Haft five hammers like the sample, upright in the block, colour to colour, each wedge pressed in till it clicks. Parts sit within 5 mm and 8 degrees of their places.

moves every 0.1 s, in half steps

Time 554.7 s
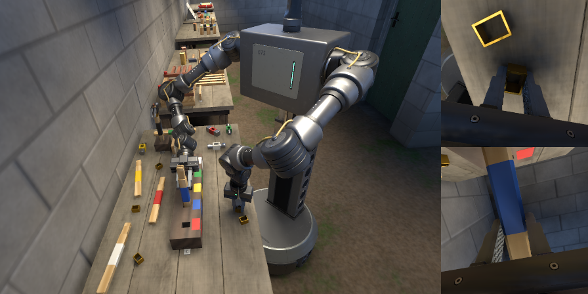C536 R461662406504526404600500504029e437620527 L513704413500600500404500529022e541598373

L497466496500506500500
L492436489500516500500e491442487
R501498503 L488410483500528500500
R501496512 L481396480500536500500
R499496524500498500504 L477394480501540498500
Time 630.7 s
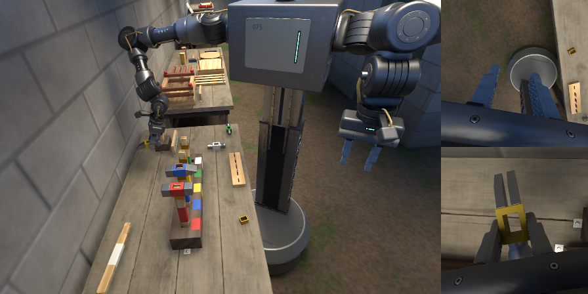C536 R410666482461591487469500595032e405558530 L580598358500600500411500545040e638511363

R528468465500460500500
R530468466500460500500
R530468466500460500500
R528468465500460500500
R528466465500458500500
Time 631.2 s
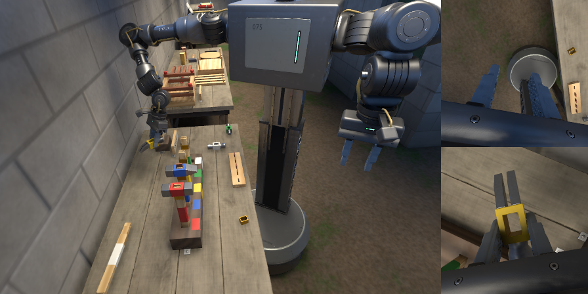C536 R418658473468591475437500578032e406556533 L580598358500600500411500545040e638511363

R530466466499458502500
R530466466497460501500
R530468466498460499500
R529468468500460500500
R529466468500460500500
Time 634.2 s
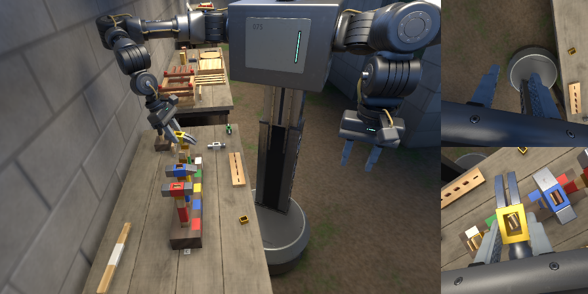C536 R460620427539591490474500403032e405540487 L580598358500600500411500545040e638511363

R497546514498460499500
R497542516500462500500
R497532512500472500500
R499520506499482502500
R500508504500490500500
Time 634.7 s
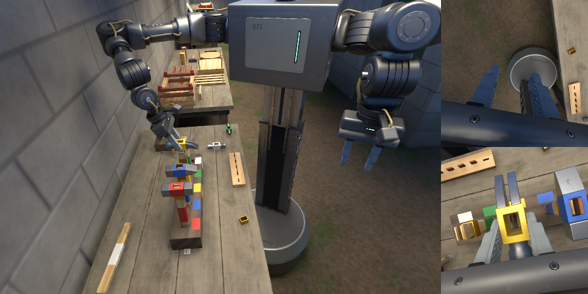C536 R460631430541591501503500400032e406545481 L580598358500600500411500545040e638511363

R501500503500496500500
R499496502
hold
hold
R500502500
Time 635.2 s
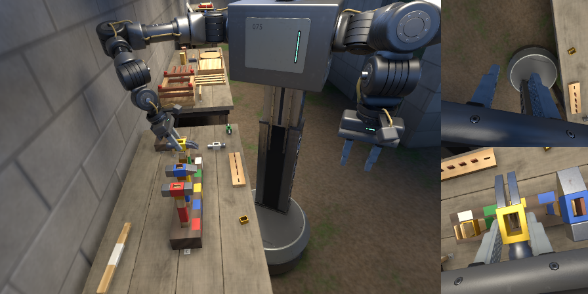C536 R460631430540591502505500400032e406545481 L580598358500600500411500545040e638511363

R500508500501500498500
R502516501
R502522501501498498500
R500530500
R500538500
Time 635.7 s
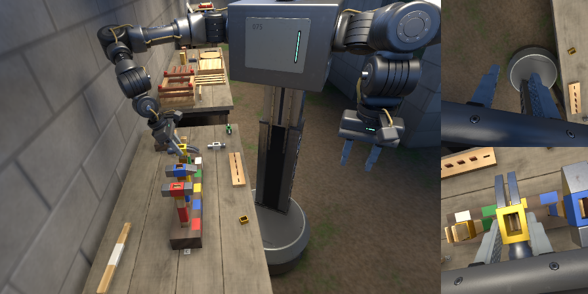C536 R460638430542591503506500400032e406548479 L580598358500600500411500545040e638511363

R500532500
R499522502
R499508502
R501504503500500500518
hold
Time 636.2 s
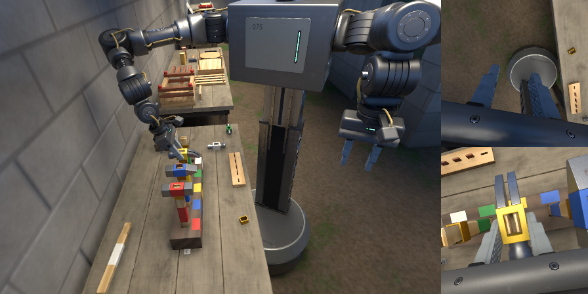C536 R460642430542591502505500400039e407552479 L580598358500600500411500545040e638511363

R500500500
hold
R498496499
R496490500
R491480500e498480508
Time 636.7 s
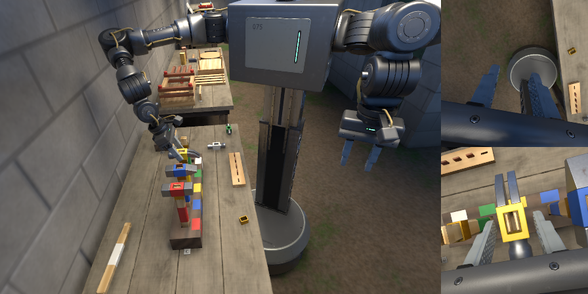C536 R459641430541591503505500400050e407551479 L580598358500600500411500545040e638511363

R478462496502504501500
R460450487504508500500
R435454477507516499500
R418474471511524501500
R416510472514530503500
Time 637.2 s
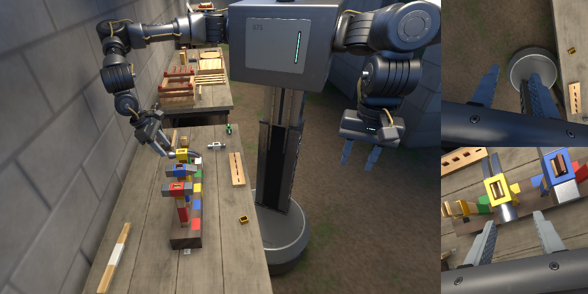C536 R444632426542591502492506401050e406544481 L580598358500600500411500545040e638511363

R426544475515534501500
R451576474515534501500
R475596470515534501500
R497602465514532503500
R507596463512528503500
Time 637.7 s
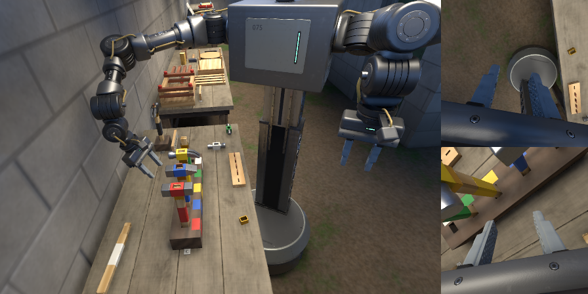C536 R436653418542591503463520409050e410555471 L580598358500600500411500545040e638511363

R510572469508520502500
R507548481504512502500
R504524493502504501500
hold
hold
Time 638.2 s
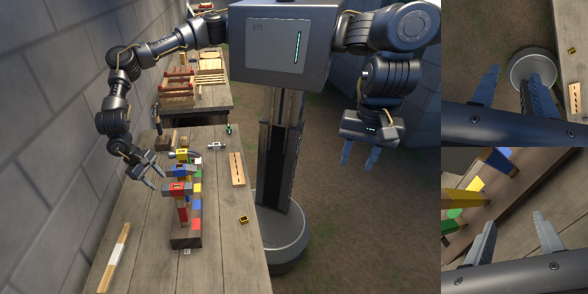C536 R437662414542591503457522413050e415563464 L580598358500600500411500545040e638511363

hold
hold
B504500500
B516500501
B532500504
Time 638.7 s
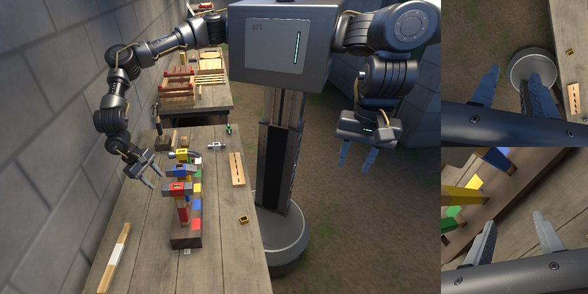C536 R434661414541591501455521413050e413563464 L576598355499600499412500547040e635511360

B542501511
B542501513
B532501511
B517501509
hold
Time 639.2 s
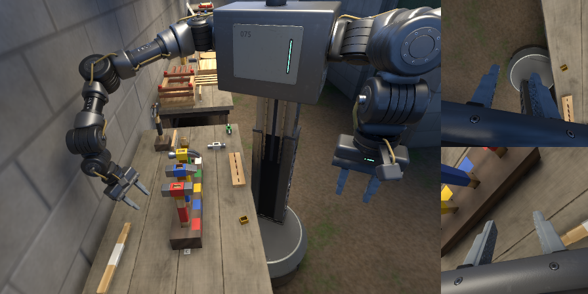C536 R426663393542591504458524413050e405563446 L569599337500600501411500545040e629511345

hold
hold
hold
hold
hold
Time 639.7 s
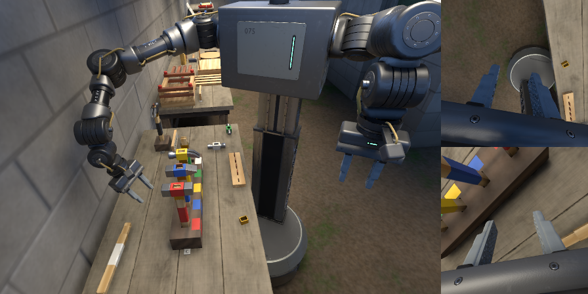C536 R428661397541591502458521412050e405563446 L572597343499600499411500545040e630511346

hold
hold
hold
hold
R498502499497504501504 L495510511500500500506 B500500500
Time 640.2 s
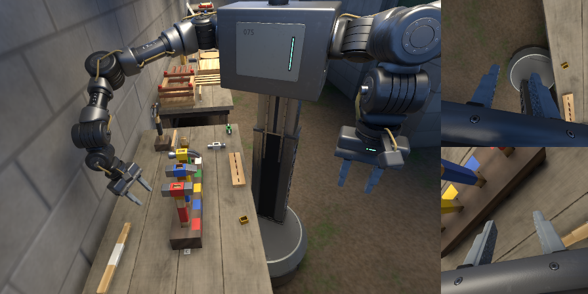C536 R428661396542591503458522412050e405563445 L571598341500600499411500545040e629511346

R492514485497512501500 L480530510
R485526477497522501500 L464552523
R478532476495530502500 L457568539
R473532478491534505500 L455578556
R469532478491536505500 L453582559
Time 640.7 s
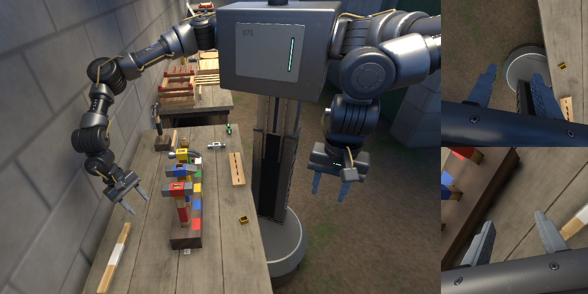C536 R424668391539592491440518422054e404568449 L562612348500600500411500545046e618519340

R467534477489538504500 L452586557e418554477
R464536473489540504500 L451590554e413558482
R462534473491538505500 L451588554e412564488
R464534473491538505500 L450588556499502502500
R465532476491538505500 L455588556499508502500
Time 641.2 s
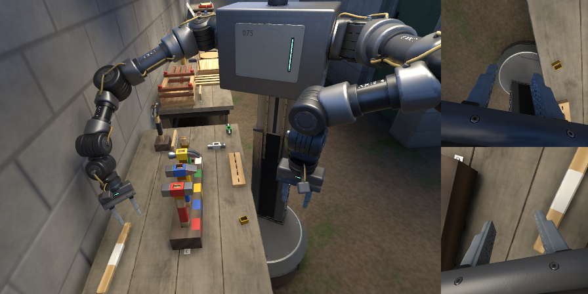C536 R414677384528591470415509448054e405576454 L549637364500600500411500546046e595535336

R465532476491538505500 L454588558500514500500
R466532474491538505500 L452588557500522500500
R465532472491538505500 L451588554499530502500
R467534473489540504500 L451590554499536502500e425576526
R468534473489538504500 L454586553500538500500
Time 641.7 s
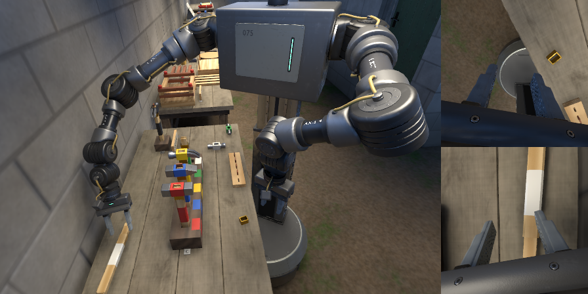C536 R404686377512589456402503480054e408585456 L536660379500600500425500566046e574556341

R471534477491536505500 L453586555500538500500
R474532481493534505500 L453588555499538502500
R482526487494526504500 L451590554499538502500
R490518493495516502500 L452588552499538502500
R497508496497508501500 L453584550500536500500e457578557
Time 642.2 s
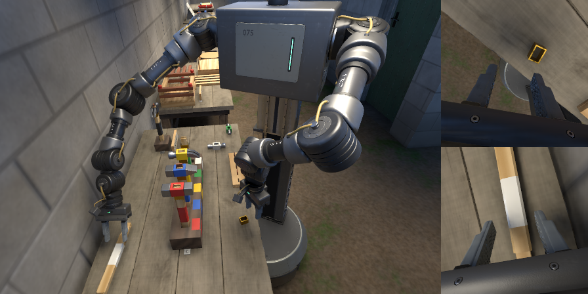C536 R400693373499586450400500502054e412593456 L524684393500600500452500588046e557576353

L457578548500534500500e466574557
R500498500 L467558535499526502500e483560545
L479536521499516502500e497544530
L491518509e505526513
L496506503500502500500
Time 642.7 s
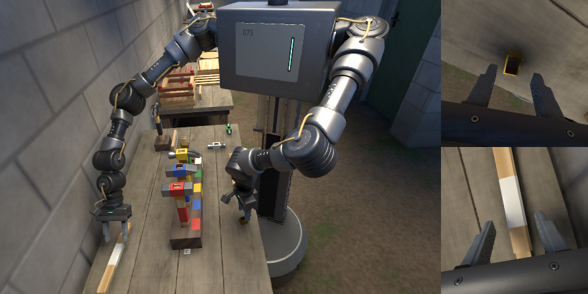C536 R399693373499586450400500503054e413593456 L518695399500600500466500594046e553590363

hold
L500498500
R500500500
R501504498
R499512497
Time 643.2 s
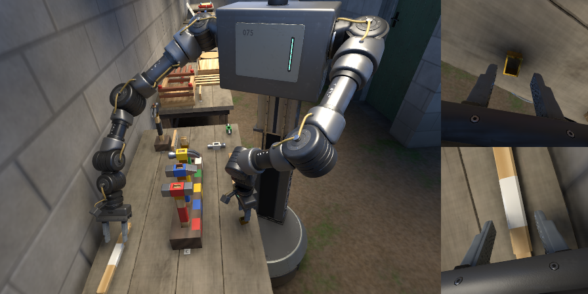C536 R400693373499586450400500503054e413593455 L518695399500600499467501594046e553590363

R499526497
R499540497502500501500
R501542498
R500534500
R500520500499500502460
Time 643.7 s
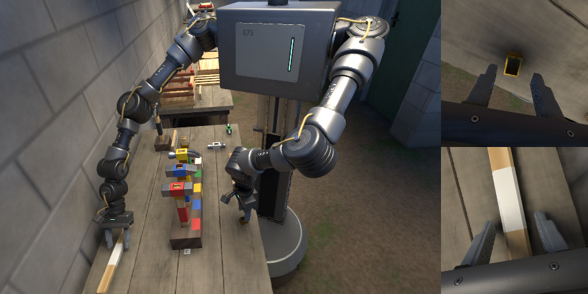C536 R399702372499587450400500503054e420599450 L518695399500600500467500594046e553590363

R500510500499500502460
R500504500500500500460
R500502500500500500460
R500500500500500500463
hold
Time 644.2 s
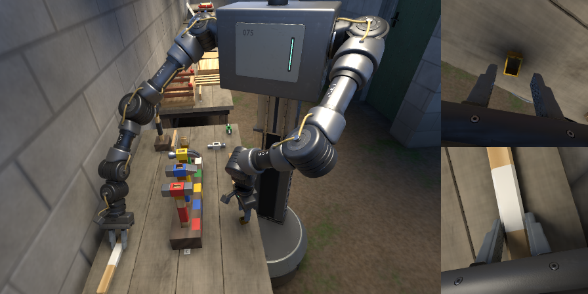C536 R399703372498587450400499503029e421600449 L518695399500600499467501594046e553590363

R502494501
R501484503501502498500
R500468509500506496500
R505454518499512488500
R509448531498518481500
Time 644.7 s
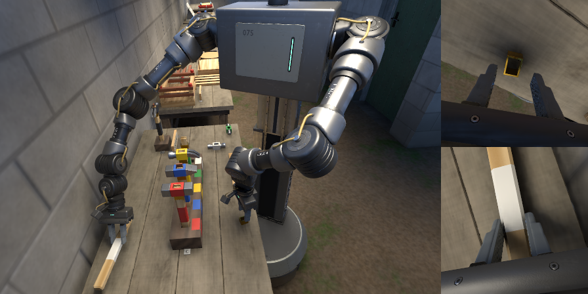C536 R400698374499587451400503507029e415596455 L518695399500600500467500594046e553590363

R511450541499524475500
R513454546501528471500
R516456545500528469500
R517458548500528469500
R517458548501528471500
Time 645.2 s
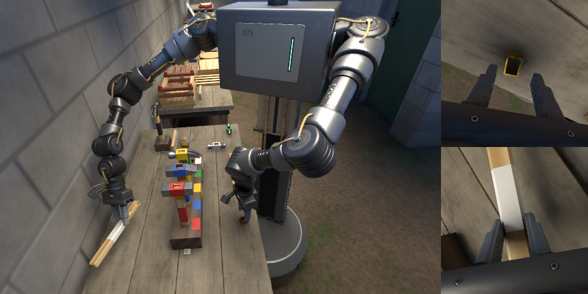C536 R404685387509586449410529533029e405590472 L518695399500600500467500594046e553590363

R517460548501528471500
R517460546499528470500
R520462550499528470500
R520462550501528471500
R521464548501528471500
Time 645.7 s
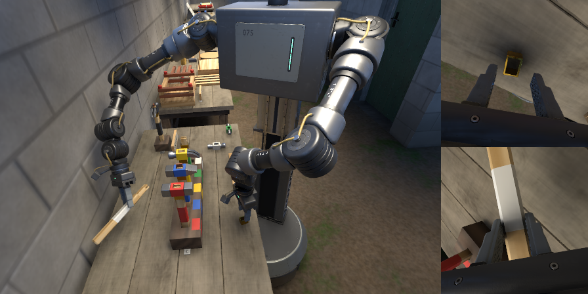C536 R408675400517582446432549554029e401585489 L517695399500600500467500594046e553590363

R521464548499528470500
R523464549499528470500
R525466550501528471500
R525466550501528471500
R526468551499528470500
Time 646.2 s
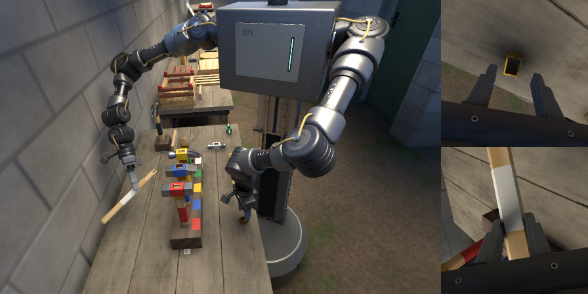C536 R414666412523577441463563568029e400579505 L517695399500600500467500594046e553590363

R525468548499528470500
R527470549499528470500
R526470551501528471500
R528470552501528471500
R529472550501528471500
